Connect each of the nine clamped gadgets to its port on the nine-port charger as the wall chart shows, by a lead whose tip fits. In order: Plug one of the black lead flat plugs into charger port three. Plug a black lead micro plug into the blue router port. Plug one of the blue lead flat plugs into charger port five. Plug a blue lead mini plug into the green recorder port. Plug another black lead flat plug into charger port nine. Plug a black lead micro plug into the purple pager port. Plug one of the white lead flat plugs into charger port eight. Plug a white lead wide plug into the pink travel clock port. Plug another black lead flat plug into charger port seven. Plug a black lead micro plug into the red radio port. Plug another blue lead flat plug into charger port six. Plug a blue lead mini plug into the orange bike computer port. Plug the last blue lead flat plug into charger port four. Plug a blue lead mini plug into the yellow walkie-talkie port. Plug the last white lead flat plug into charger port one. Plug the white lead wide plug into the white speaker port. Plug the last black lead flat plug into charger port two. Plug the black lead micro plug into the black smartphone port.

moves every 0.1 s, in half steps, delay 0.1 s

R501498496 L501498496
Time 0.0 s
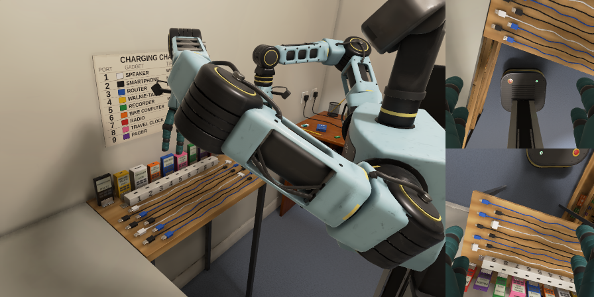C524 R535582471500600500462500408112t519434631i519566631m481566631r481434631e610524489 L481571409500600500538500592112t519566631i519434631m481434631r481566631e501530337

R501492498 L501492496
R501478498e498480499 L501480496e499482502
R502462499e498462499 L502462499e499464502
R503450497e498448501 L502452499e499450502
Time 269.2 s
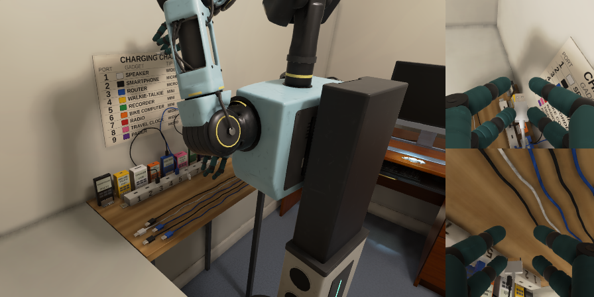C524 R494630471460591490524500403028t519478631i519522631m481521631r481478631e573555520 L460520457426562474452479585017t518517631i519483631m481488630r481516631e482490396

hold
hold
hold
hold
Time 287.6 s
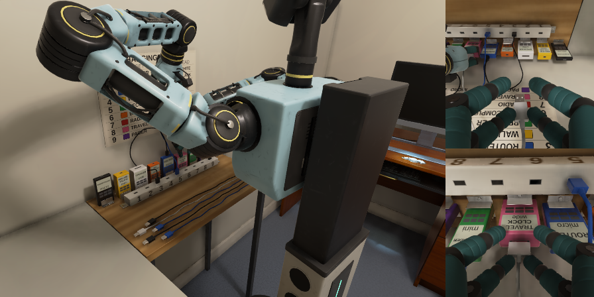C524 R466623501469590530433501426028t519478631i519522631m481512632r481487633e552553511 L457559450470592526433500425017t518517631i519483631m481488630r481516631e443514366

R502512501
R502514501
R502516501
R502516499
hold
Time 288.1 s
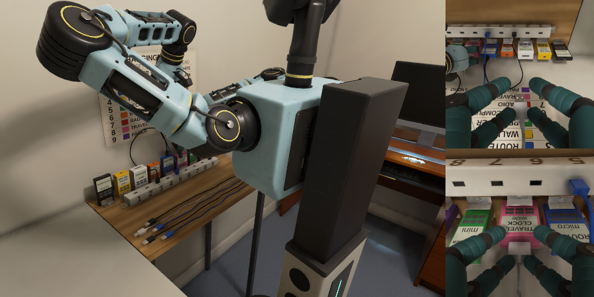C524 R466624501469590530433501426028t519478631i519522631m481512632r481487632e552553511 L457559450470592526433500425017t518517631i519483631m481488630r481516631e443514366

R502516501
R502516501497500497500
hold
hold
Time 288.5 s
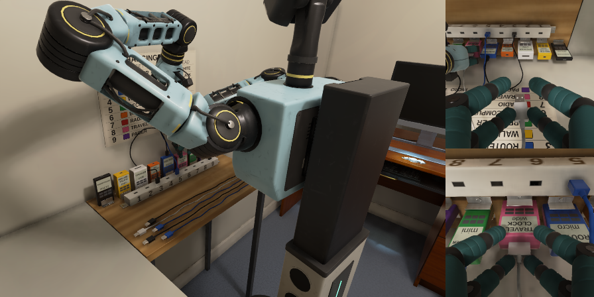C524 R466624501468590530433501426028t519478631i519522631m481512632r481487632e552553511 L458559450470592527433500425017t518517631i519483631m481488630r481516631e443514366

hold
R502508501
R502502501
R502500501
hold
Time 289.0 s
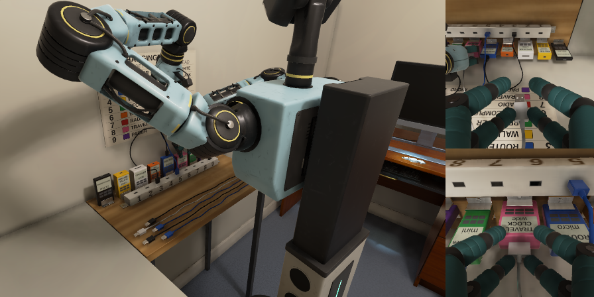C524 R466624501469590529433501426028t519478631i519522631m481512632r481487632e552553511 L457559450470592526433500425017t518517631i519483631m481488630r481516631e443514366

hold
Rm500504500r500497500
Rm500509499r500490500
Rm500507498r500491499
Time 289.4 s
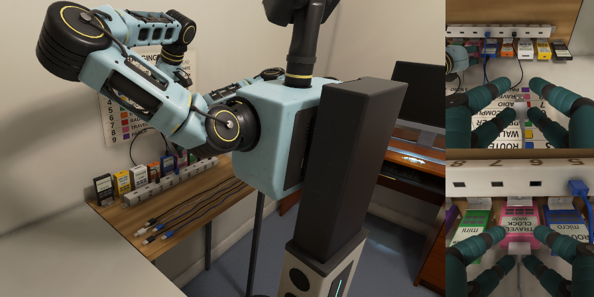C524 R466624501470591529433501426028t519478631i519522631m481512632r481487632e552553511 L457559450470592526433500425017t518517631i519483631m481488630r481516631e443514366

Rm500508499r500491500
Rm500504500
Rm500501501r500501500
Rm500499501r500503500
Rm500498501
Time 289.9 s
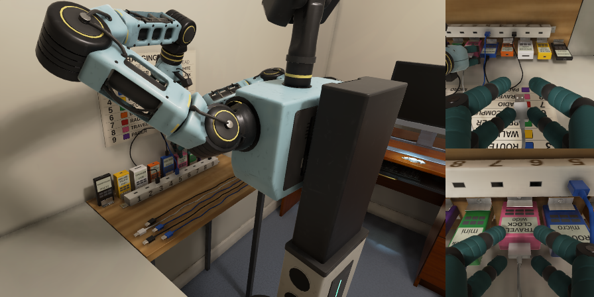C524 R466624501470591529433501426028t519478631i519522631m481520631r481478632e552553511 L457559450470592526433500425017t518517631i519483631m481488630r481516631e443514366

Rm500498500
hold
Rr500501500
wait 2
R507468496
R513436491 L505504504
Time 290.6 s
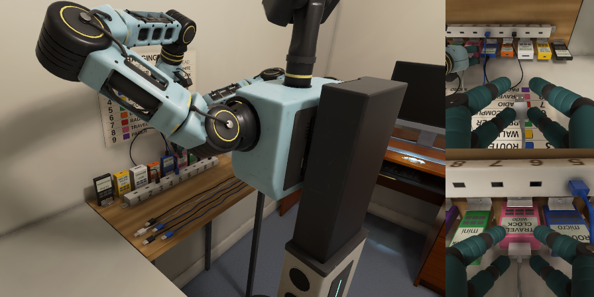C524 R466624501470591529433501426028t519478631i519522631m481518631r481482631e552553511 L457559450470592526433500425017t518517631i519483631m481488630r481516631e443514366

R528408483 L524526524499500502500
R543404481500498500500 L545552546
R572430496500490500500e566460530 L563570564501500504500
R596462520500480500500e597472538 L567578571
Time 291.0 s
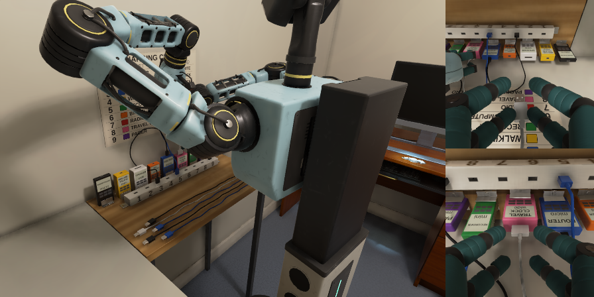C524 R469611499469591529433501425028t519478631i519522631m481518631r481482631e556547513 L460563453470592526434499425017t518517631i519483631m481488630r481516631e444512371

R614490537498474499500 L569580572501502504500
R618502545499470498500 L567580571
R618508547499470498500 L565580571e538500615
R617512548501470498500 L563582570501502502500
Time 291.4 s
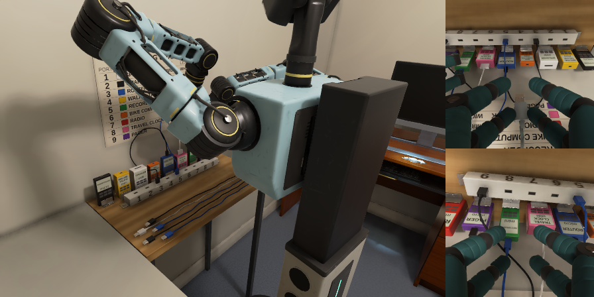C524 R487607504465591524444501417028t519478631i519522631m481518631r481482631e575544520 L471577466467591525434497425017t518517631i519483631m481488630r481516631e448509390

R617514548501472498500 L563582570
R617516550499472498500 L563582570501502502500
R615516550499470498500 L559584569501502502500
R612518551498470499500 L557586569e557544600
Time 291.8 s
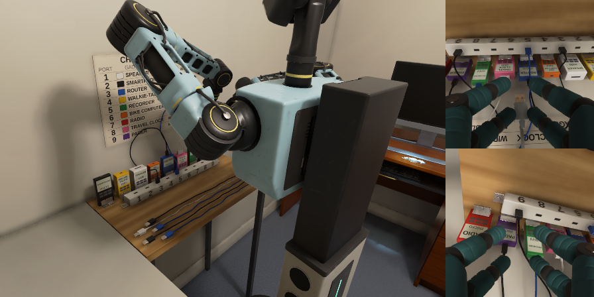C524 R507609512462591518459501409028t519478631i519522631m481518631r481482631e601548520 L482591479466591525433495426017t518517631i519483631m481488630r481516631e456511410

R612518551500470500500 L553586569501502502500
R612518551500472500500 L546588570
R612518551501472498500 L532592568501504502500
R603516548501472498500 L515596565
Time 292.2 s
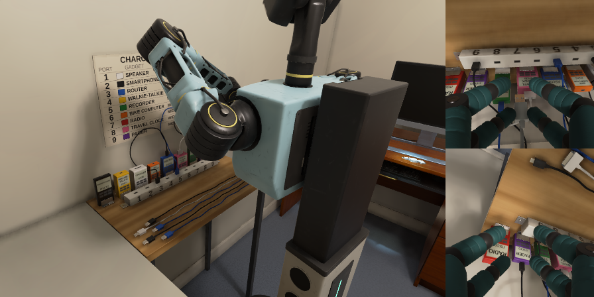C524 R527612521459591510477500403028t519478631i519522631m481518631r481482631e625552511 L491606491464590524433493426017t518517631i519483631m481488630r481516631e466520427

R572512533501480498500 L498598556503502503500e519592549
L487596546503502503500e498606535
L483582530e488600521
L482564518e485582510
